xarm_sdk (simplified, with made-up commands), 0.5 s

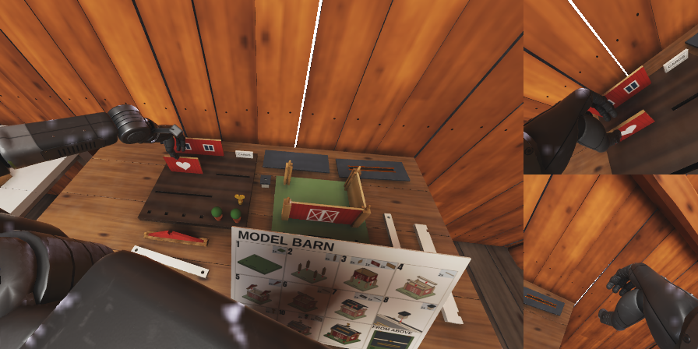R 408 -369 1291, 49 9 -86, 85 15 50, 40, tips 15 20 124, 21 74 125, 4 74 125, -12 75 122, -27 77 109. L 408 483 929, -1 0 -100, -96 -27 1, 23, tips 15 -28 124, 24 -66 125, 6 -66 125, -10 -40 66, -22 -39 60. Base. Head 22 51. Camera 65 29 1425, 57 24 -79, 38 -93 0
right.set_servo_cartesian([407.7, -369.4, 1291.2, 149.8, -0.1, 100.1])
right.set_gripper_position(351)
right.move_thumb(15.2, 19.5, 124.1)
right.move_index(21.0, 73.9, 124.9)
right.move_middle(4.1, 74.5, 125.1)
right.move_ring(-12.4, 74.8, 121.8)
right.move_little(-27.3, 77.3, 109.1)
left.set_servo_cartesian([407.9, 483.0, 929.2, 179.7, 0.1, -74.1])
left.set_gripper_position(207)
left.move_thumb(15.5, -27.9, 124.1)
left.move_index(23.7, -66.2, 125.5)
left.move_middle(5.9, -66.4, 125.4)
left.move_ring(-10.1, -40.2, 66.3)
left.move_little(-21.7, -39.3, 60.0)
base.move(0.0, 0.0, 0.0)
head.move(22.2, 51.3)

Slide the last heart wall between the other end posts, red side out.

right.set_servo_cartesian([407.4, -369.3, 1291.4, 149.9, -0.1, 100.1])
right.set_gripper_position(352)
right.move_thumb(15.2, 19.6, 124.1)
right.move_index(20.9, 73.3, 125.1)
right.move_middle(4.1, 74.6, 125.2)
right.move_ring(-12.4, 74.5, 121.7)
right.move_little(-27.3, 77.2, 109.1)
left.set_servo_cartesian([406.9, 482.4, 904.4, 179.8, -0.2, -73.5])
left.set_gripper_position(211)
left.move_thumb(15.3, -27.8, 124.1)
left.move_index(23.8, -66.6, 125.6)
left.move_middle(6.0, -66.7, 124.8)
left.move_ring(-10.1, -40.3, 66.7)
left.move_little(-21.5, -39.3, 60.1)
head.move(22.2, 51.2)
